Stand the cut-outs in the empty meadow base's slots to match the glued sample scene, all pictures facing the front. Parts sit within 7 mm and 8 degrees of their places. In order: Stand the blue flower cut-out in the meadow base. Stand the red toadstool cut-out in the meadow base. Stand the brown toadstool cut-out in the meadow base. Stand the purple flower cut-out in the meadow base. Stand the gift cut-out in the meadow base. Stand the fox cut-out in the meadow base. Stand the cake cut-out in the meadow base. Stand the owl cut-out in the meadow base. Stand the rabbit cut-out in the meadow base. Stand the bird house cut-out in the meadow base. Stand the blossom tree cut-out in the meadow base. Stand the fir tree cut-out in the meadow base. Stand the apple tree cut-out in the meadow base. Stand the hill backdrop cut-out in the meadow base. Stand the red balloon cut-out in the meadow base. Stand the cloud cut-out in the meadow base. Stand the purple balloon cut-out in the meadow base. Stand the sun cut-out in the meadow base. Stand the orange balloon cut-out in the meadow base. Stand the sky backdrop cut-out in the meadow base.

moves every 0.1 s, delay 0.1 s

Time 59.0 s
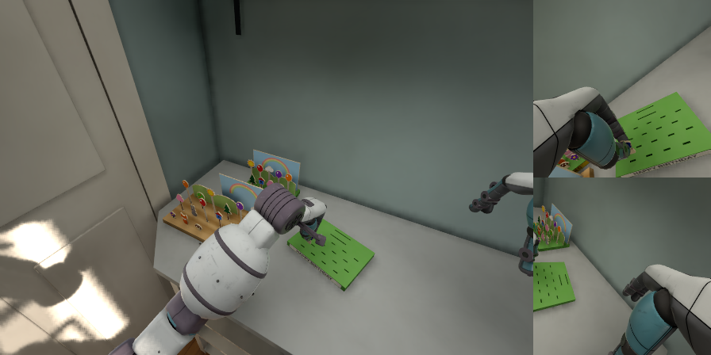C538 R608587325501600500514500599119t521486652i530630654m506630655e665539201 L528640367506599511441512420000t521450653i525432655m509445579e428644282 E507537

L507523498
L501515499
L500507500t502490497m500499500
hold
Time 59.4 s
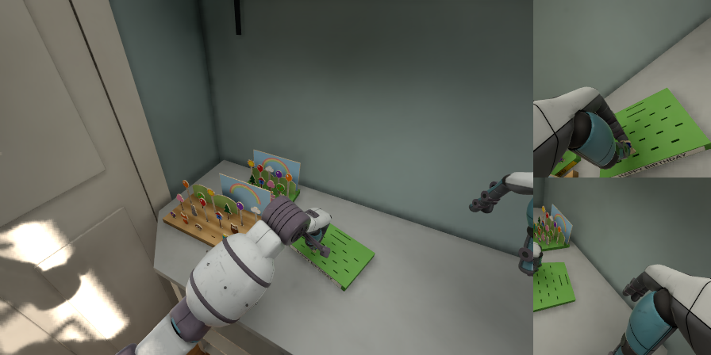C538 R608587325501600500514500599119t521486652i530630654m506630655e665540201 L531649366507599510439512421000t521450653i525432655m509445579e428645280 E507537

hold
hold
L499502500501499499500
L498505500502498499500
L498508499502498499500
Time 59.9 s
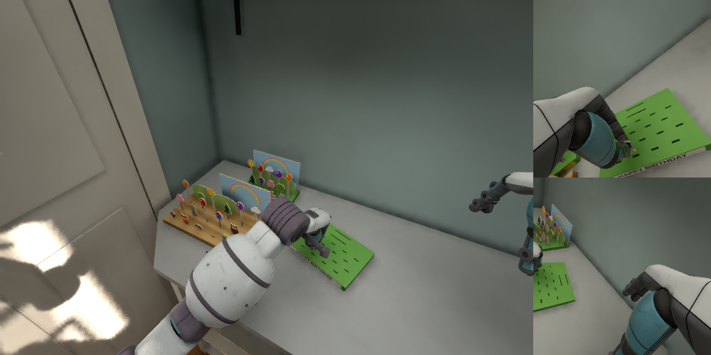C538 R608587325501600500514500599119t521486652i530630654m506630655e665540200 L531649367507599510440513421000t522450653i525432655m509444579e428646279 E507537

L499507500502499499500
L500505500
hold
hold
